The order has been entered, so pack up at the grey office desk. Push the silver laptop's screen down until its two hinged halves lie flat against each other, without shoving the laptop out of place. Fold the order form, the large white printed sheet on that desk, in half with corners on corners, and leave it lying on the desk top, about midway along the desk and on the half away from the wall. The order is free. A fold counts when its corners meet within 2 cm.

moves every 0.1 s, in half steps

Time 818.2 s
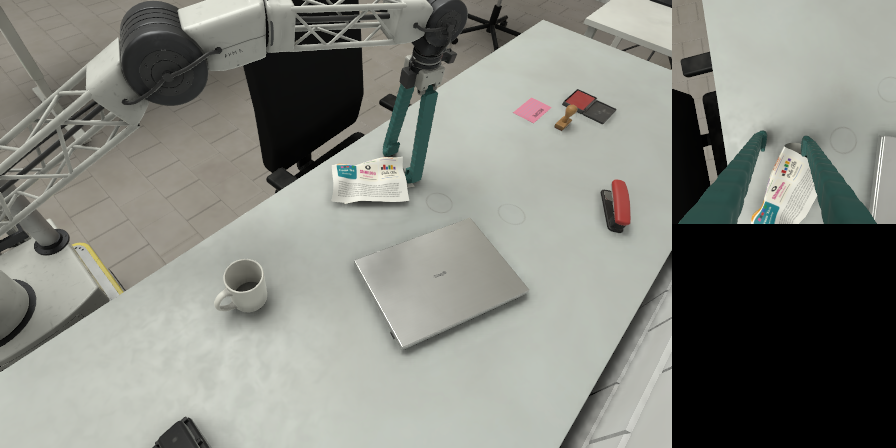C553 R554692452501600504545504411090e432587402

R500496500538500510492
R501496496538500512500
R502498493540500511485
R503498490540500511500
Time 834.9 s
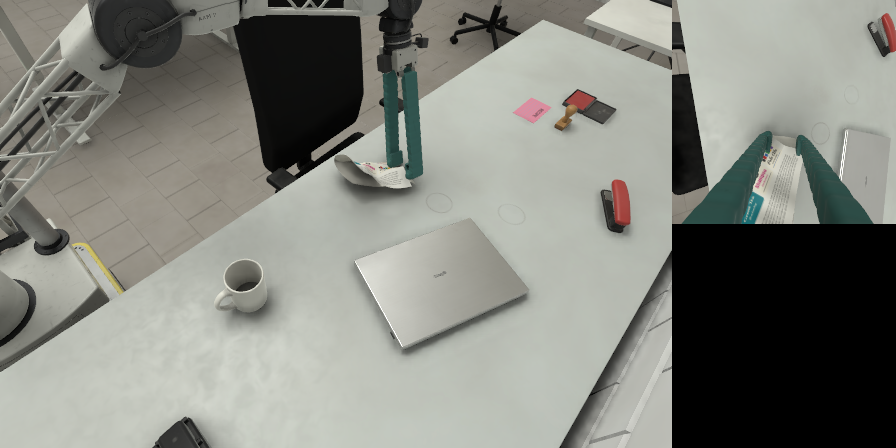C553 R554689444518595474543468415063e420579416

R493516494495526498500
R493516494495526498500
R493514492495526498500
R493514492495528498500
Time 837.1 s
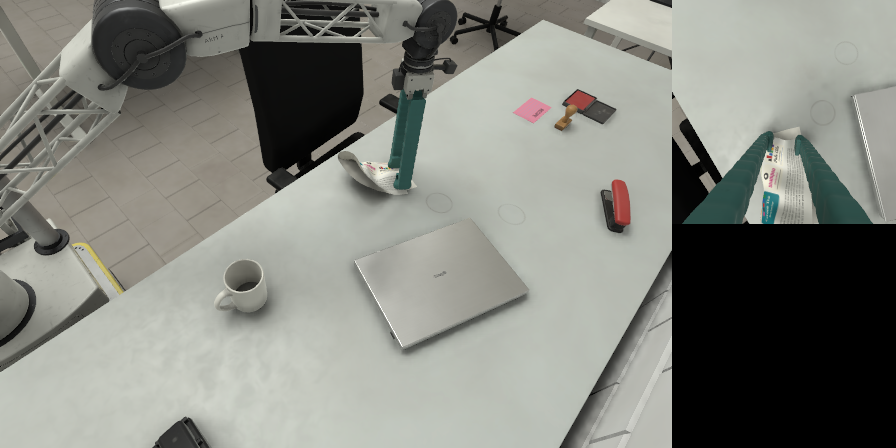C553 R552692442504600498510498401056e426579401

R499518509496500499490
R499518509496502499490
R499518509496502499490
R498518507495500498490
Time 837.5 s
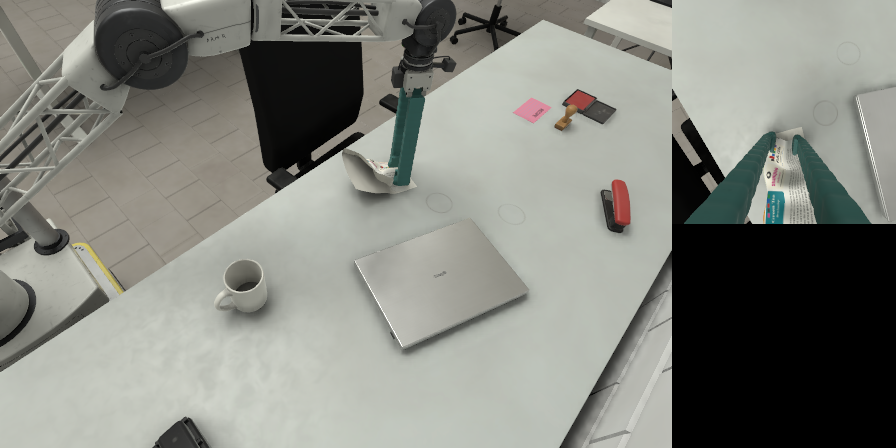C553 R551692444504600498510497401040e427580402

R498518507496500499490
R499518504496500499490
R499518503
R499518503
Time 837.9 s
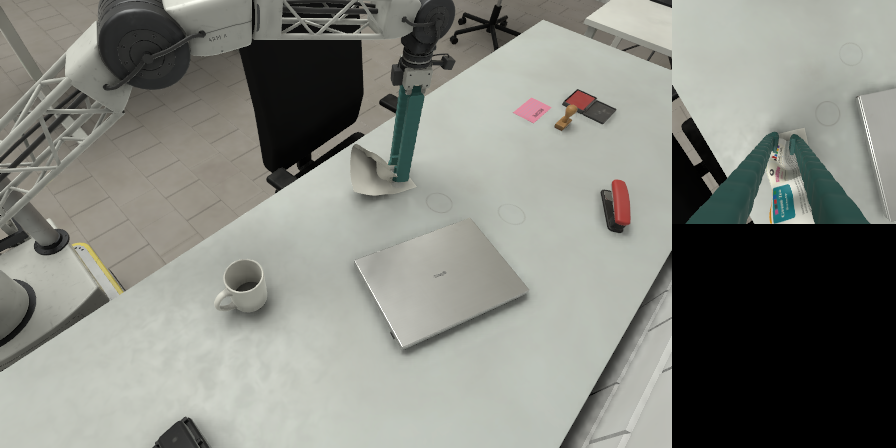C553 R551692445504600497510497401028e427580403

hold
R498518501
hold
R499518498
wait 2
R502518499497492499500
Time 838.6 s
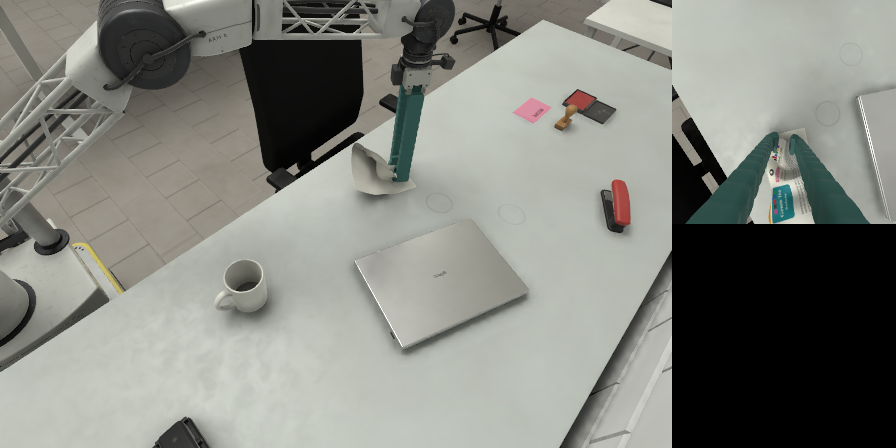C553 R551692445504600497510497401028e427581403

R503518501497484499503
R504518501497482499500
R504518501497482499504
R504518501499480498500
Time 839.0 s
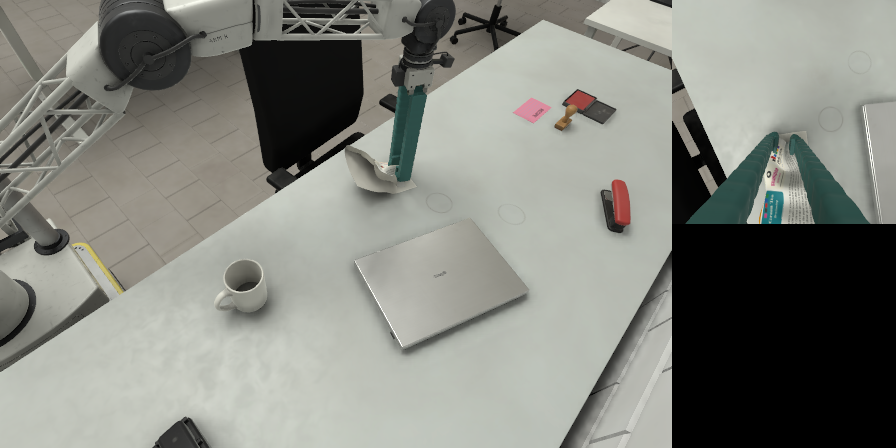C553 R552692446504600498522497402027e427581403

R504518501499480498500
R505518502497480499500
R503518503497480499500
R503518503497480499500
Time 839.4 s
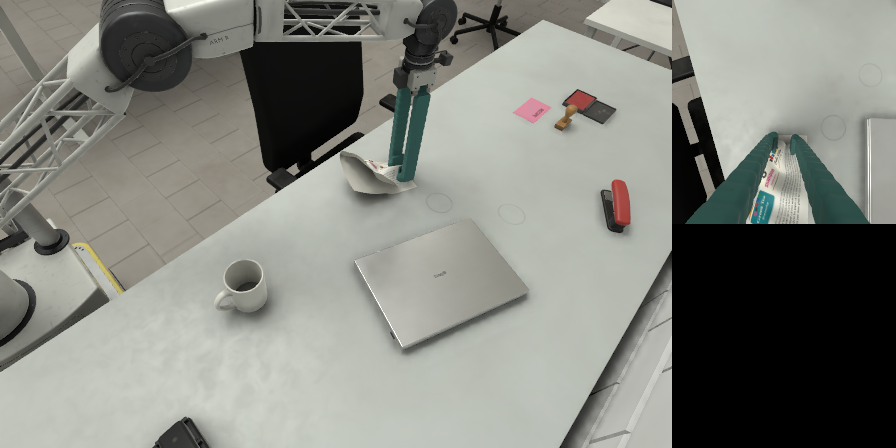C553 R553692446505600499536497407031e427581403

R503518503497482499500
R503518503497482499500
R503518503497480499503
R504518505497480499500
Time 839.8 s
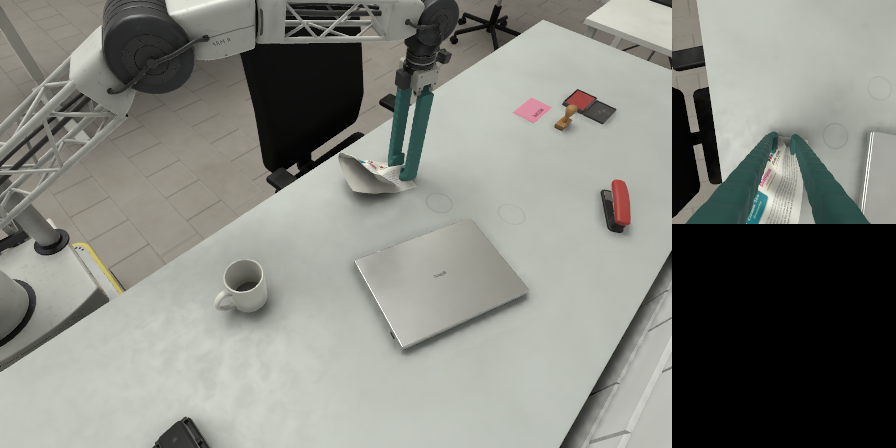C553 R554692447505600500548498412031e428582403

R503518503497482499500
R503518503
R503518501497496497500
hold
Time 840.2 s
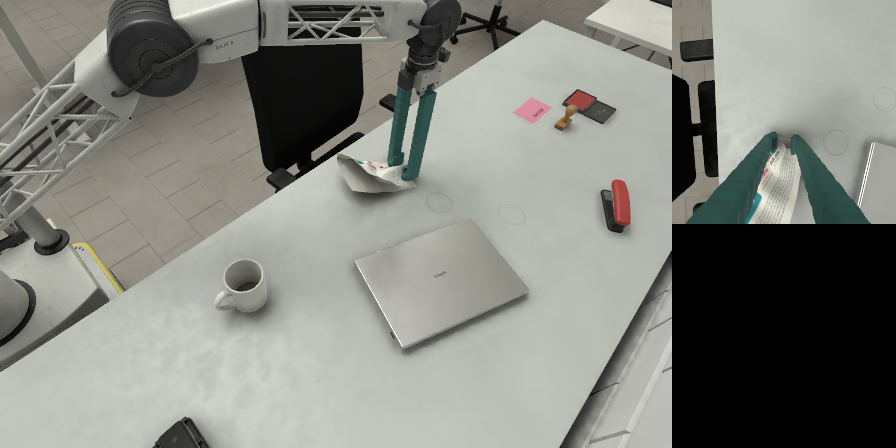C553 R554692447504600500555498417034e429584403

hold
hold
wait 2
R499518503497502497494
R496518506497502497490
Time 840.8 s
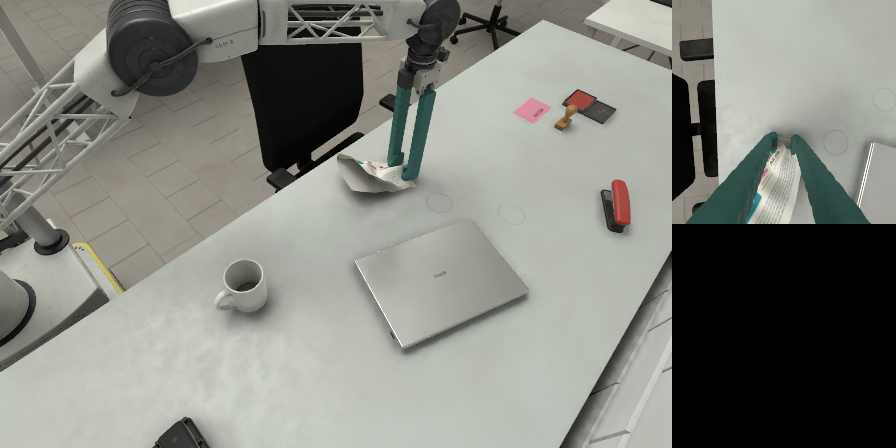C553 R554692447504600499555497417033e429584403

R495518508497504497490
R495518508497504497490
R495518508497504497500
R495518508497504497490
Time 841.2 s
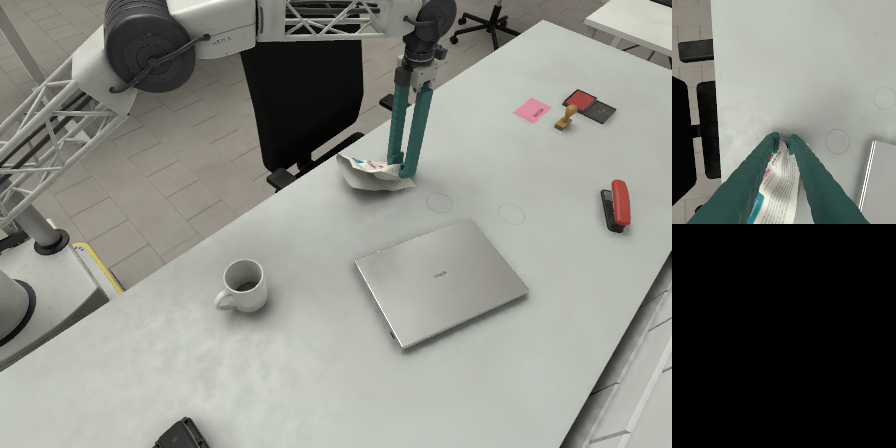C553 R553692449505600498553496416022e428583404

R496518506497504497490
R498518505499504496490
R499518503499504498500
R499518503497504499494
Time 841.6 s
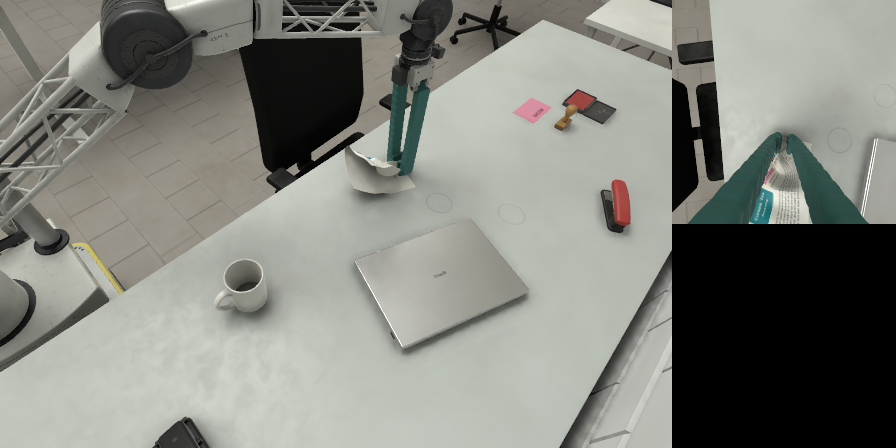C553 R552692450505600498551496414011e427582405

R499516503497504499500
R498516505497504497500
hold
R500516500499502498500
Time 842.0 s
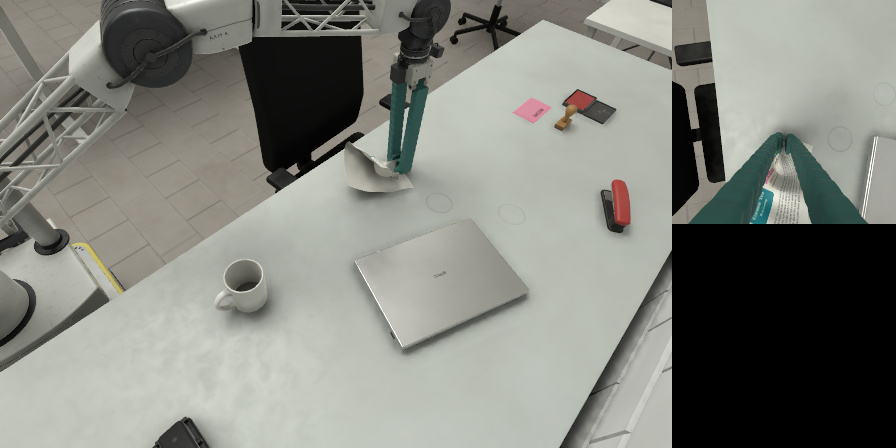C553 R552692450506600497550495414005e426582406

hold
hold
hold
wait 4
R503516497499498498505
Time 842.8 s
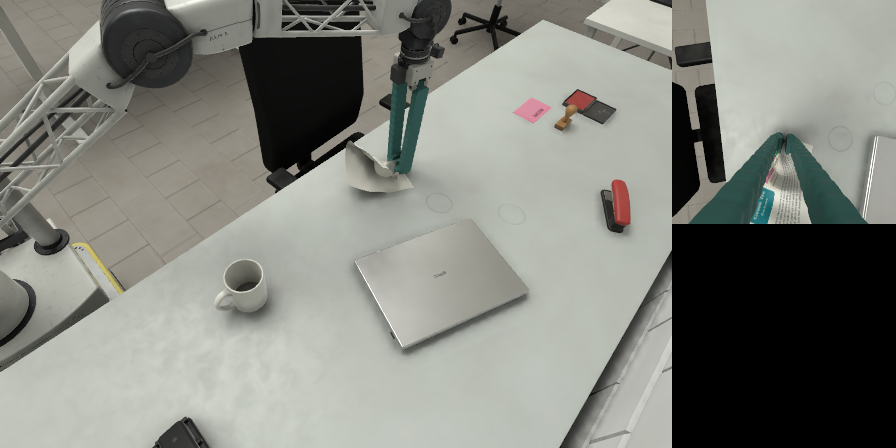C553 R552692450506600498550495413005e426582406

R504516494499496498510
R506516493499494498500
R506516493499494498515
R504516494
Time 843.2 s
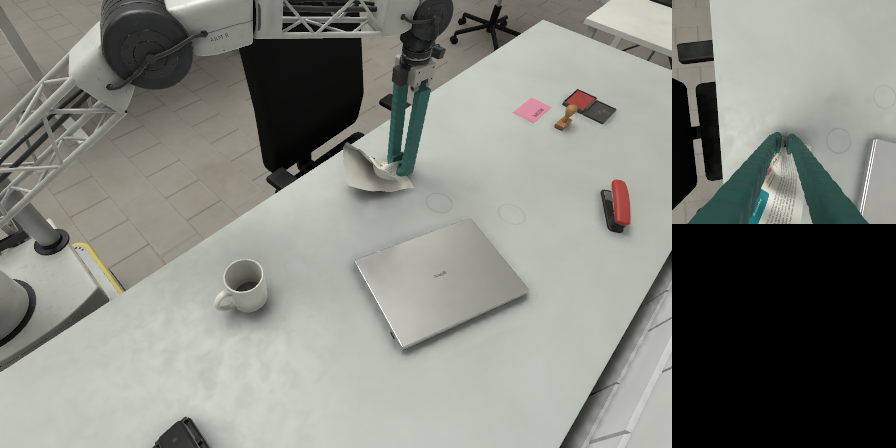C553 R553692449506600498553495415016e427582405

R505518496500496500512
R503518497500494500500
R504518499500494500507
R502518499499494498500
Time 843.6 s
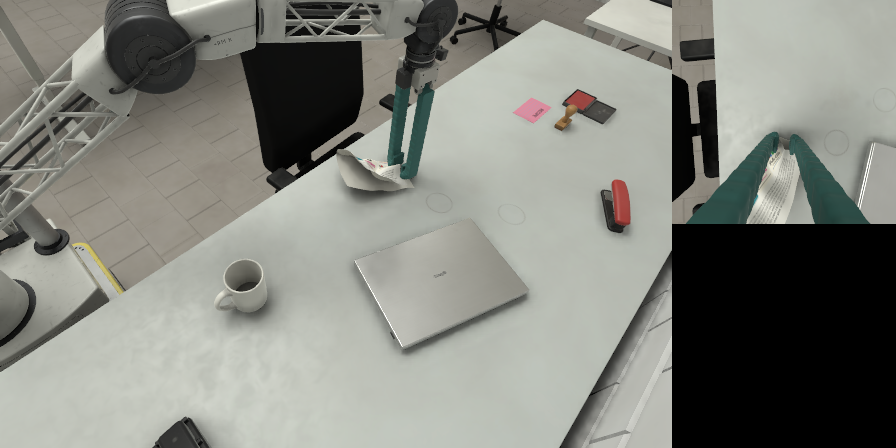C553 R554692448505600499556497417030e428583404

R502518499499496498508
R502518499499496498500
R502518499
R503518497497498499500
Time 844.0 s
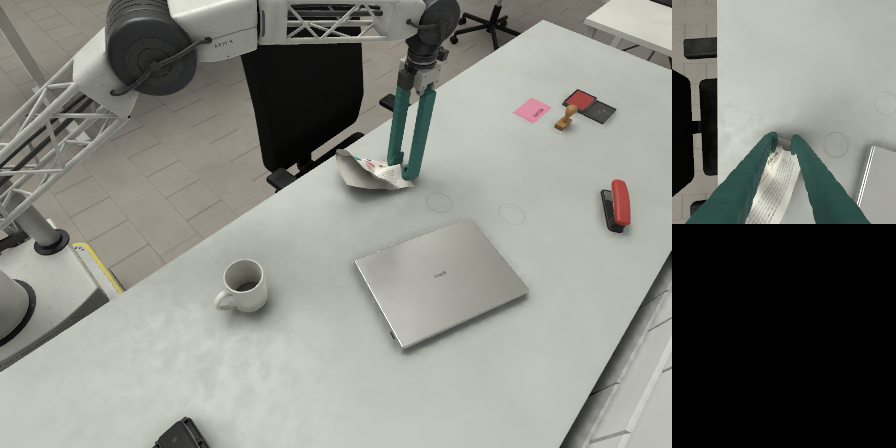C553 R554692448505600500558497419035e429583403

hold
R502518499
R500518500
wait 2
R502514499505498502503
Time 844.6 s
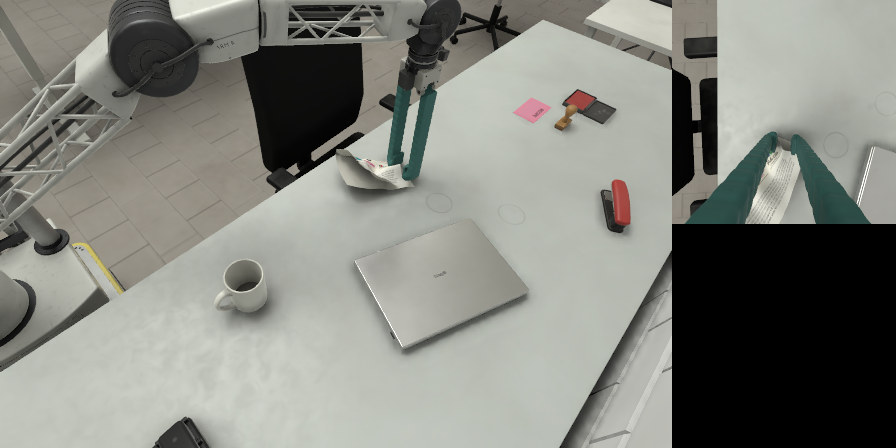C553 R554692448504600500558497419035e429584403

R504512499512494509505
R506508498514494510500
R503504501514494510506
R502502499514496508500
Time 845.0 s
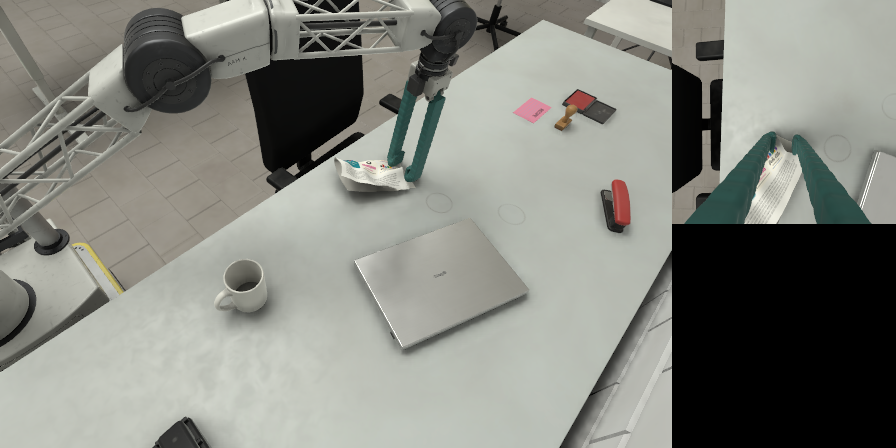C553 R555692448498600508561507421042e435590399

R504500499510498505500
R503498501508500504500
R503494501507500502503
R501490502507498502500
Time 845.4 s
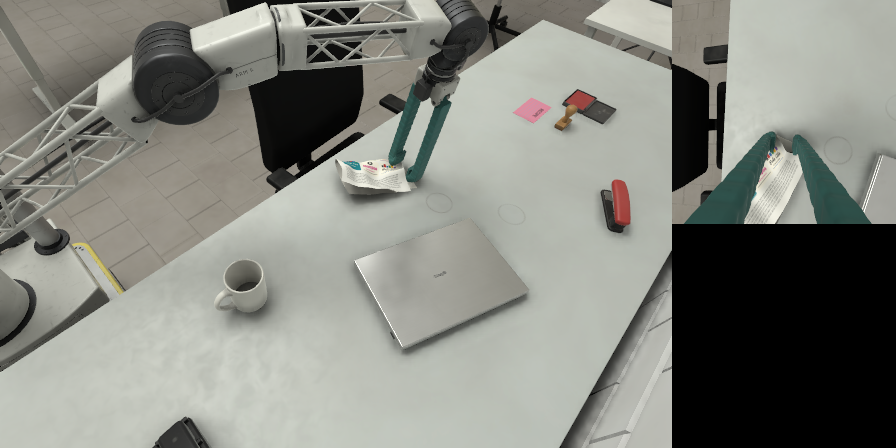C553 R556691447496599513561513422045e437593396

R500488500
R502488499504500501500
R500488500502502499503
R500486500501504496500
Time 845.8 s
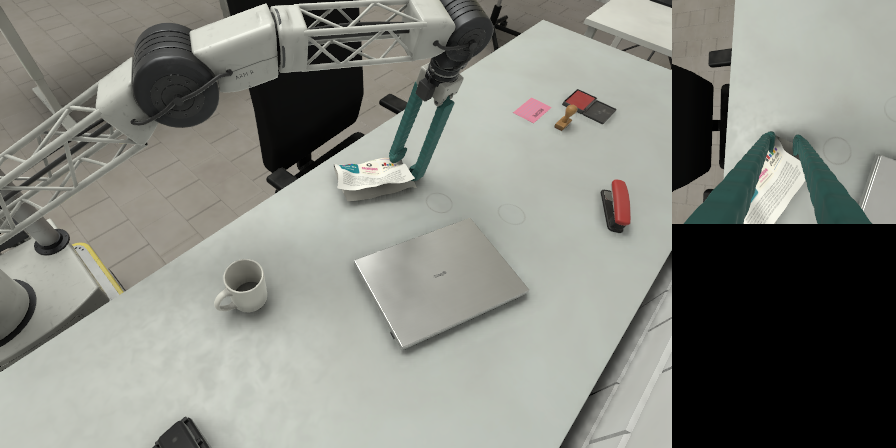C553 R556689447495599515561515422048e437592395

R501486502
R501484502499502496500
R503490501499502496503
R501486502
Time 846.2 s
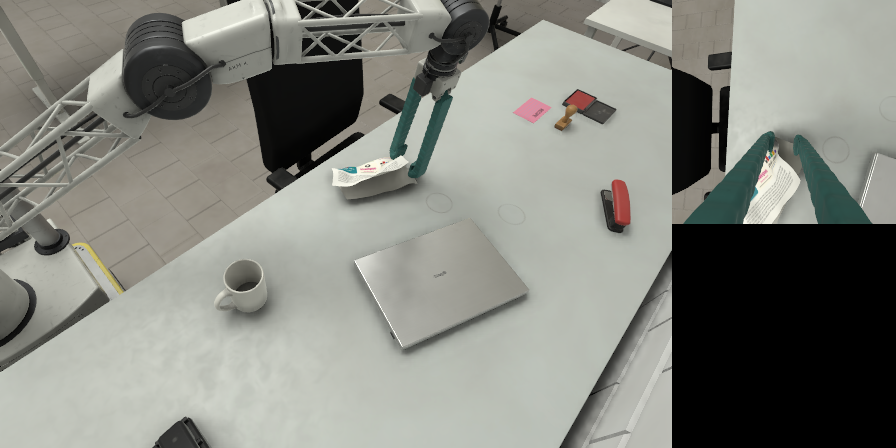C553 R556686448498599515560513421051e435588395

R500484500501502496500
R500482500500504494500
R500470500498504490500
R500472500498506490500
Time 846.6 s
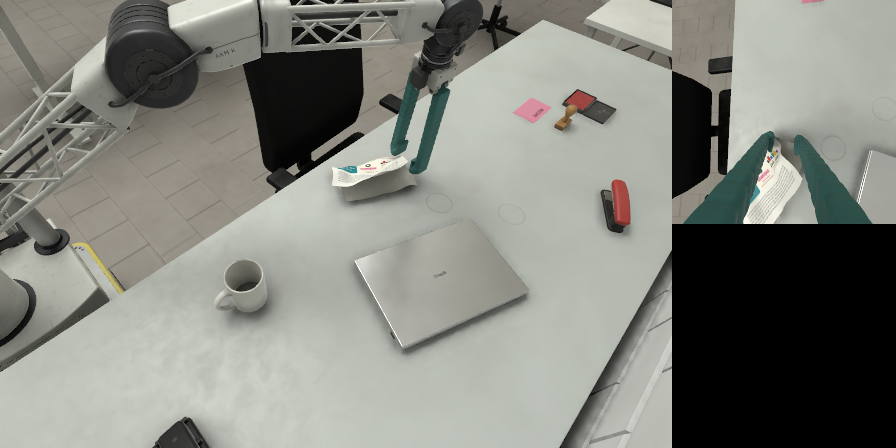C553 R557682448503599515559510420051e431582395

R500472500498506490500
R500472500498504490500
R501472502497504491500
R500482500
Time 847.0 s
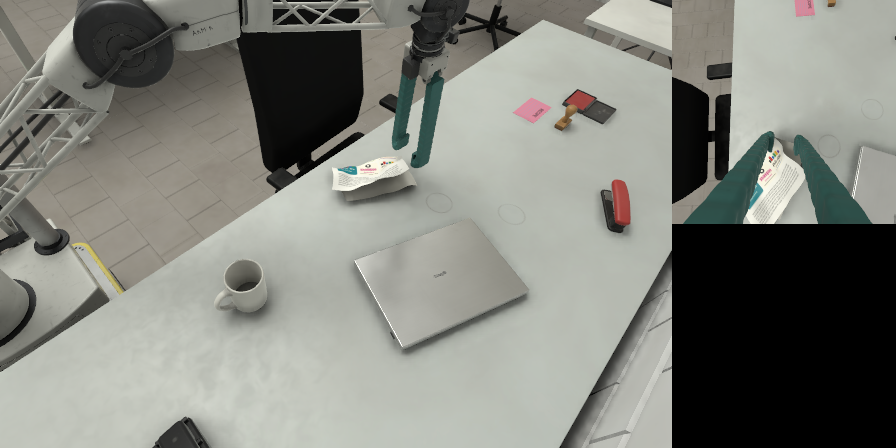C553 R557677448510599513557505418051e424573395

hold
hold
hold
hold
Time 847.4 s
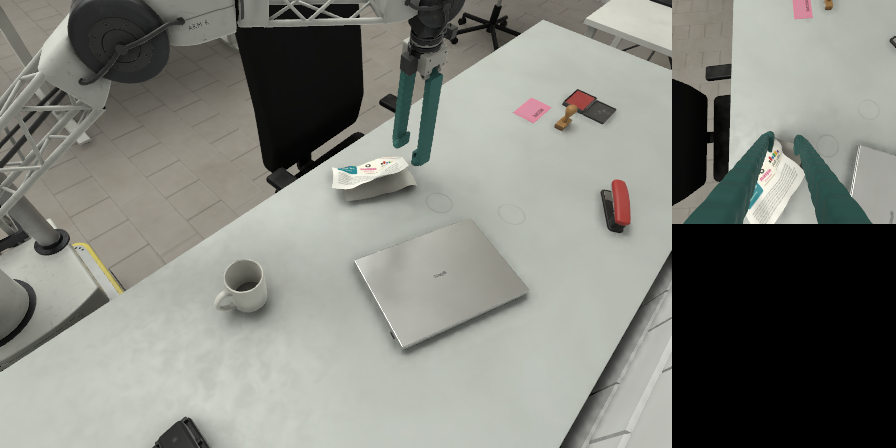C553 R557676448510599512556504417051e423573395

hold
hold
R500502500
hold
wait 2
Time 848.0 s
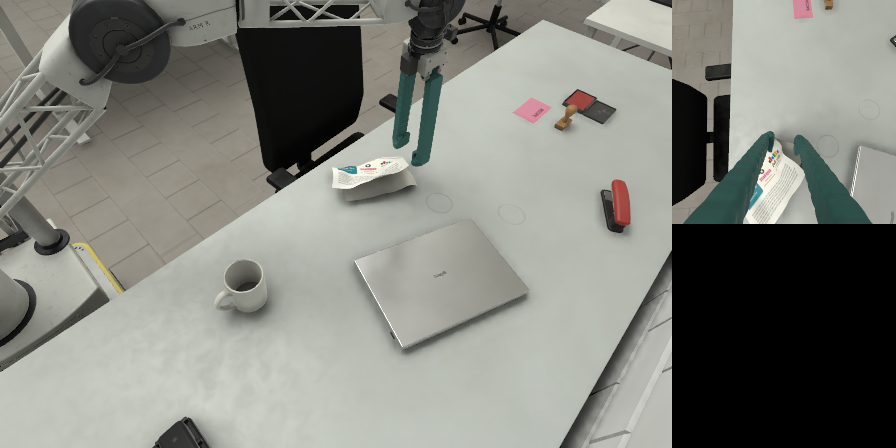C553 R557676448510599512556504417051e423573395

R500480500502500495500
R502460499503500490500
R502446499503502486500
R502450499503502486500
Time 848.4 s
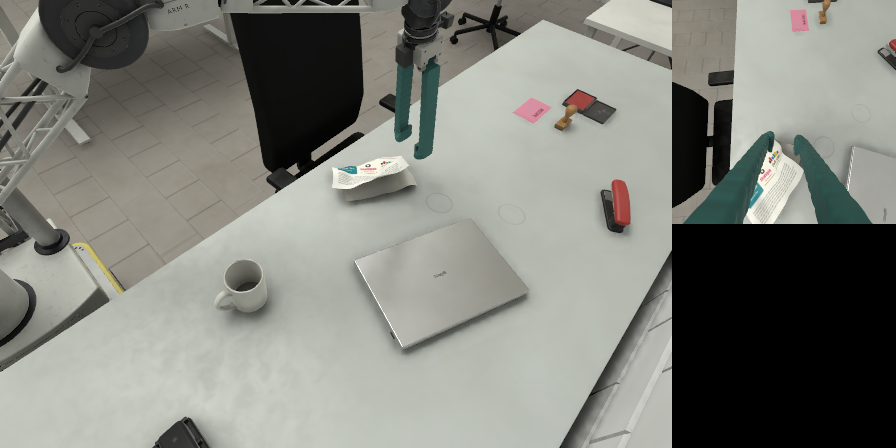C553 R557669448517598514556502417051e418566394

R500452500504500488500
R499452498503498490500
R491468493501486496500
R481484488496474501500
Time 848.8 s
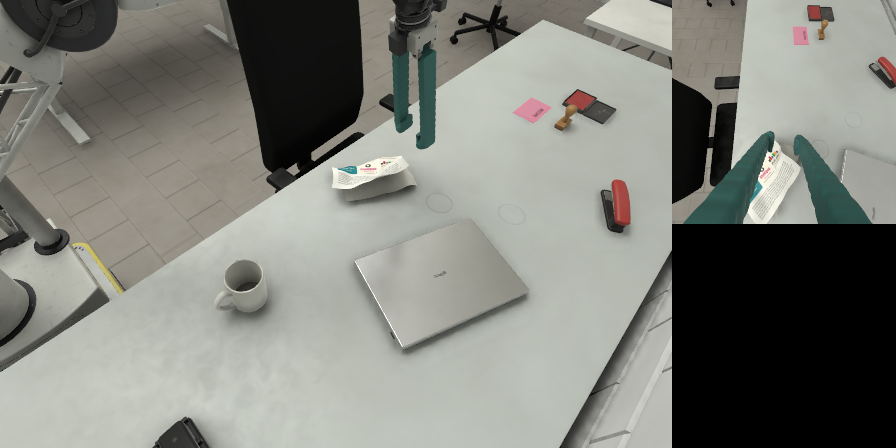C553 R556661447521596516561500421051e411558391

R475498484495466504500
R471498485494466507503
R472494482494466507500
R473498484494468507506
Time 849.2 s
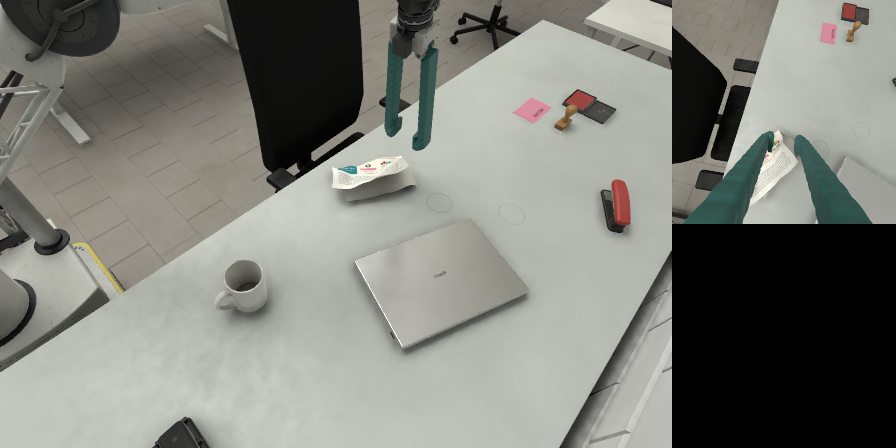C553 R551661444514598516579499438056e412559389

R474498482494470507500
R472498482494470507505
R473498484493472505500
R473496484492472503500
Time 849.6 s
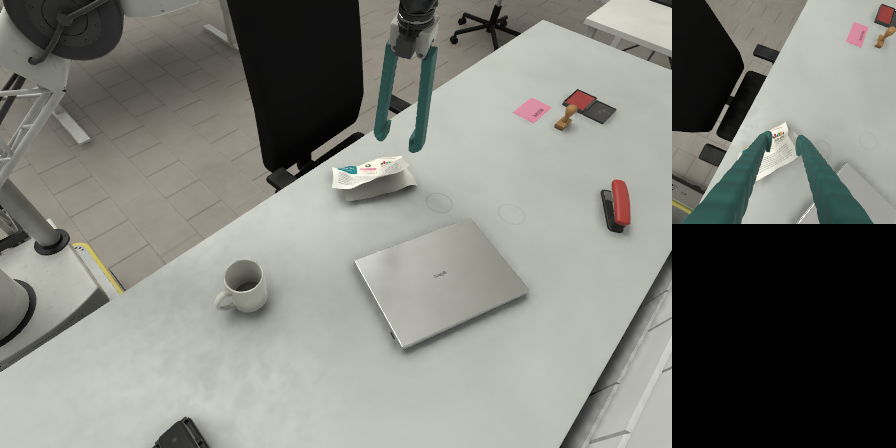C553 R545660441508599515590499456062e414560389

R476500486490470502500
R482506485490468497500
R483510487490468495500
R480508486492468495506
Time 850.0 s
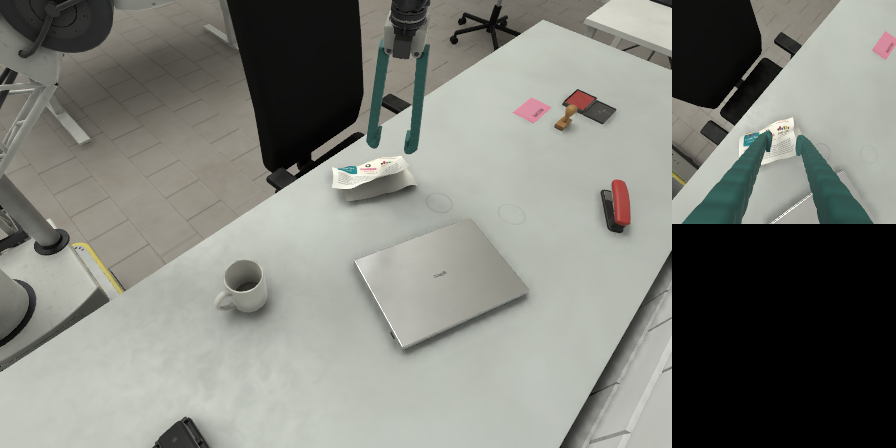C553 R541661438507599510597496475062e411557389

R481510488492468495500
R481508488492468495510
R481510490492470495500
R483508487493472492516
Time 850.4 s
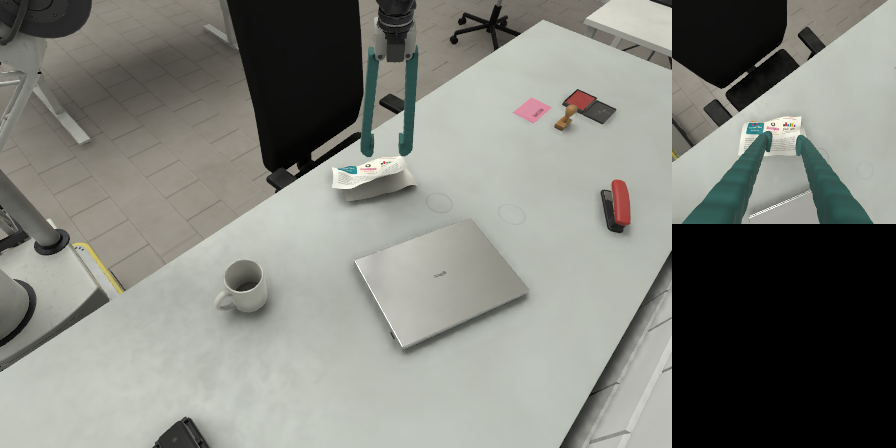C553 R537664436510599506600490501064e406553389

R482508485493474492500
R480508486493474494517
R483510487493476494500
R483510487494478496500
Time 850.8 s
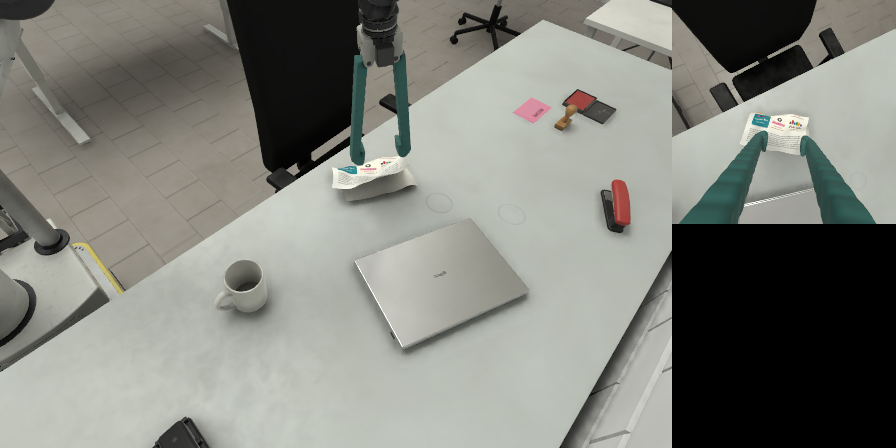C553 R534666433514599504597486519085e399546388

R488514491496486495500
R496520495501496496500
R499520498501500496500
R500524500501500496500
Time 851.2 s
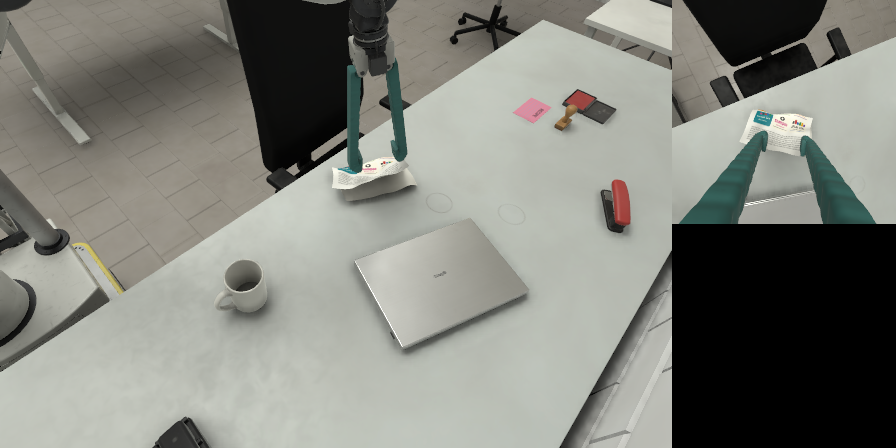C553 R533670432516599504596483523085e396544387

R500522500501500496500
R499520498501500496500
R501520497500498500500
R506518498499496504500
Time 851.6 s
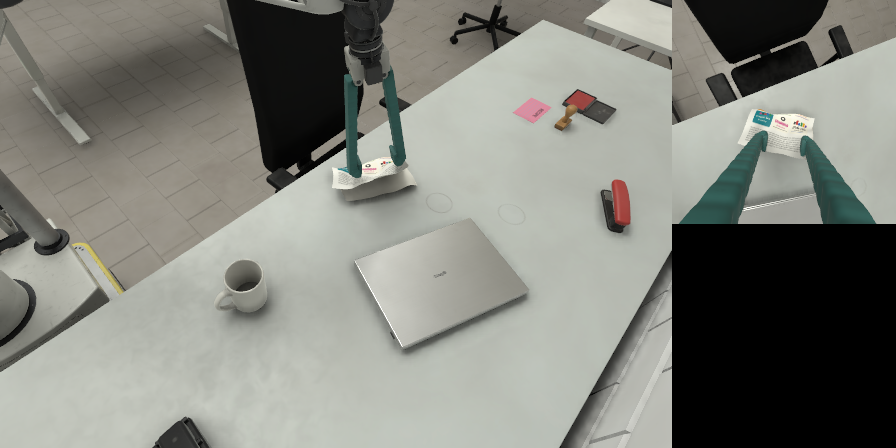C553 R533674432518598504595481524085e395543387

R509522497498496507500
R508520497498496507500
R506520498498496507500
R506520498498494507500
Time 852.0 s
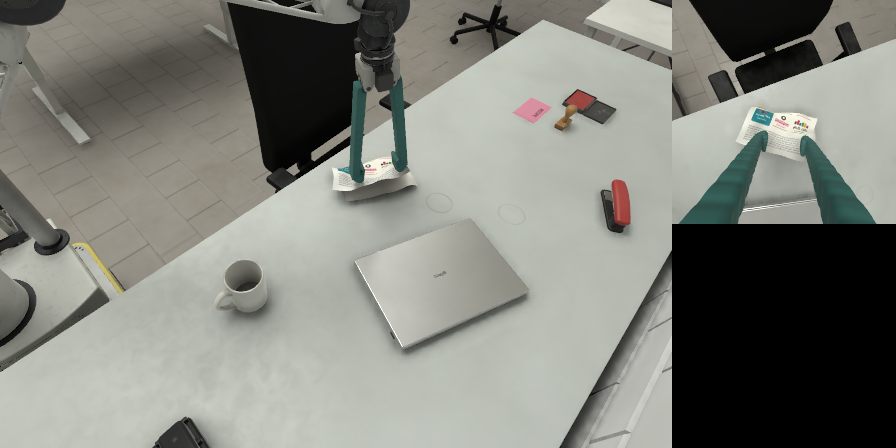C553 R534679432513599504595487527085e401548388

R508522497498494507500
R508520497498496507500
R506520500498496507500
R506522500496494508500
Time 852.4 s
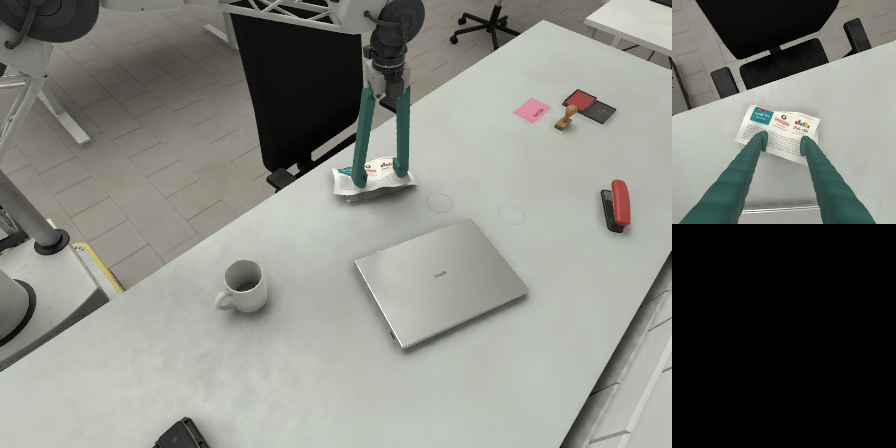C553 R536683431507600503595492530085e407554390

R508520499496492508500
R506520500498494507500
R506522500498494507500
R506520500498494505500
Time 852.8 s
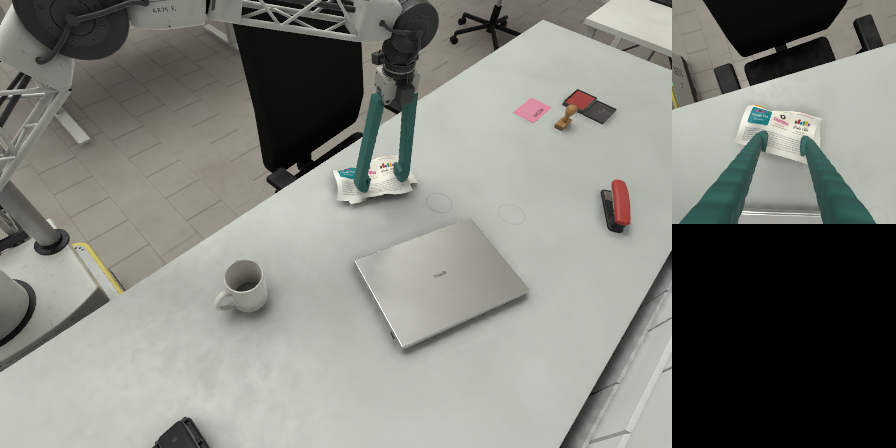C553 R537687431502600501594498535085e414561391

R506524500
R503520501
R501516502500500500500
hold
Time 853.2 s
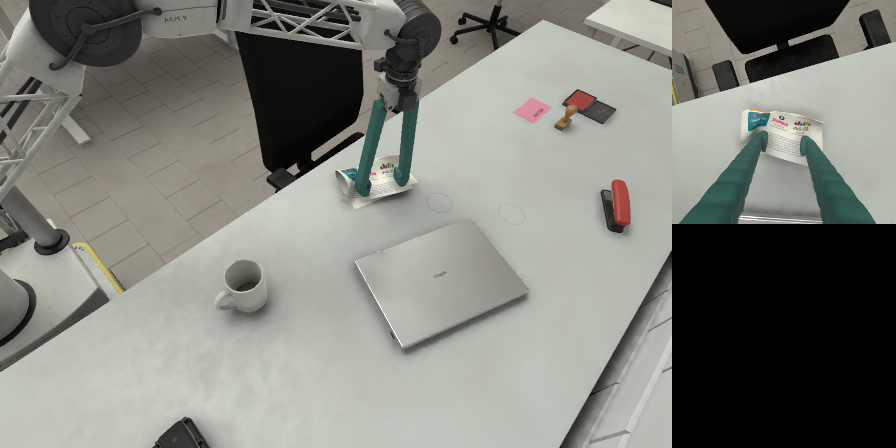C553 R538692431500600500593499537085e417564392

hold
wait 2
R500494500
R500488500
R499484498
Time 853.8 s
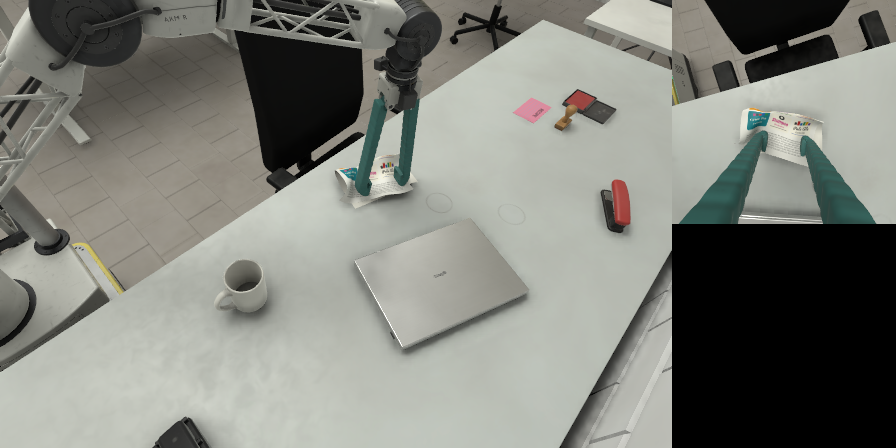C553 R538691431501600500593499537085e417564392

R499482498
R499482498
R498484501
R498480501500502500500
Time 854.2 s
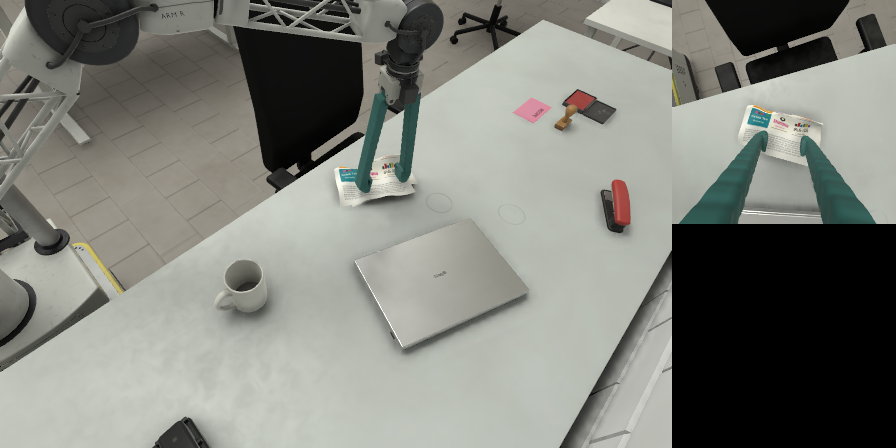C553 R538688431501600500593499537085e416563392

R496474501501504497500
R496470499501506496500
R496468499501506496500
R496470499501508497500
